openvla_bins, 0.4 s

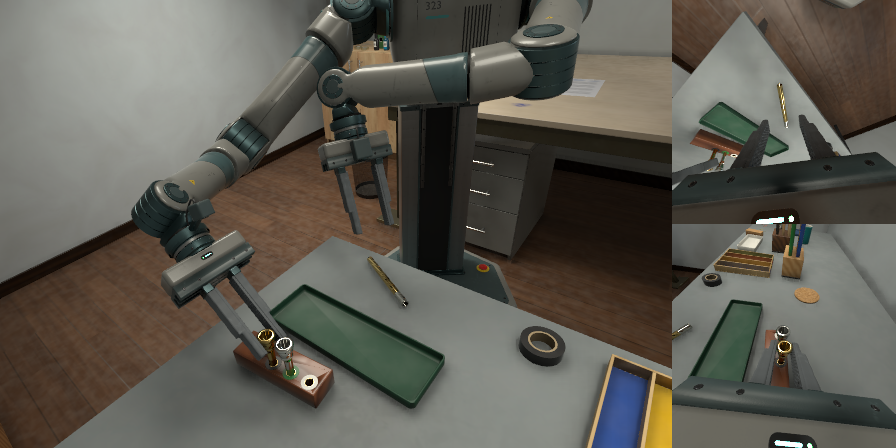R -98 171 573, 65 75 -14, -66 46 -60, 26. L 71 -1 762, 25 96 10, 93 -26 26, 55. Camera 523, -9 -84 -54

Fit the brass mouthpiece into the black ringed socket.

128 128 129 128 128 128 74 128 128 128 128 128 128 110
